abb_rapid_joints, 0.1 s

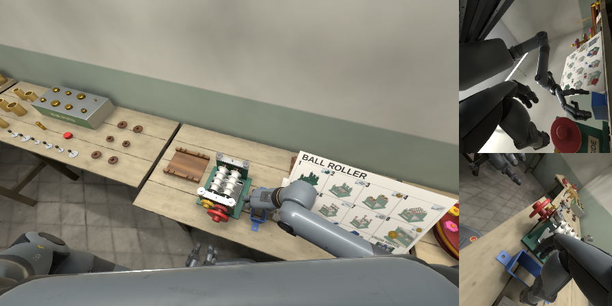R joints -11 48 -45 125 26 -50 -22, 338 -129 863, 11 -15 -98, 34 94 -11, 74, tips 16 1 123, 28 92 125, 6 92 125, -13 40 67. L joints 23 39 -119 75 -121 -101 104, 204 68 913, 91 -41 0, 27 61 -74, 62, tips 17 -8 123, 27 -86 124, 6 -86 124, -13 -40 67. Torso joints 813. Base. Head -3 56. Camera 121 -4 1556, 56 -3 -83, -5 -100 0
T_ROB_R: MoveAbsJ [-10.7,48.0,-45.3,125.5,26.3,-49.8,-22.3], vmax, fine, tool0;
T_ROB_R: g_MoveTo 74.3;
T_ROB_R: Set_thumb [16.5,1.4,123.5];
T_ROB_R: Set_index [27.7,92.0,125.0];
T_ROB_R: Set_middle [5.6,92.5,124.7];
T_ROB_R: Set_ring [-13.1,40.3,66.5];
T_ROB_L: MoveAbsJ [22.5,39.0,-118.7,74.9,-120.8,-101.1,104.0], vmax, fine, tool0;
T_ROB_L: g_MoveTo 62.0;
T_ROB_L: Set_thumb [16.8,-7.7,123.3];
T_ROB_L: Set_index [27.2,-86.2,124.4];
T_ROB_L: Set_middle [5.6,-86.2,124.4];
T_ROB_L: Set_ring [-13.1,-40.2,66.6];
Set_torso [813.3];
Set_base [0.0,0.0,0.0];
Set_head [-2.9,56.0];

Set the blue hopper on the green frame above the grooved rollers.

T_ROB_R: MoveAbsJ [-10.2,46.9,-46.2,122.7,26.5,-47.8,-23.1], vmax, fine, tool0;
T_ROB_R: g_MoveTo 69.5;
T_ROB_R: Set_thumb [16.5,5.4,123.5];
T_ROB_R: Set_index [27.7,91.0,125.0];
T_ROB_R: Set_middle [5.6,90.5,124.7];
T_ROB_R: Set_ring [-13.2,40.3,66.5];
T_ROB_L: g_MoveTo 62.4;
T_ROB_L: Set_thumb [17.0,-7.1,123.3];
T_ROB_L: Set_index [27.3,-86.4,124.4];
T_ROB_L: Set_middle [5.6,-86.5,124.4];
T_ROB_L: Set_ring [-13.2,-40.4,66.4];
Set_base [0.1,0.0,0.0];
Set_head [-3.0,55.9];
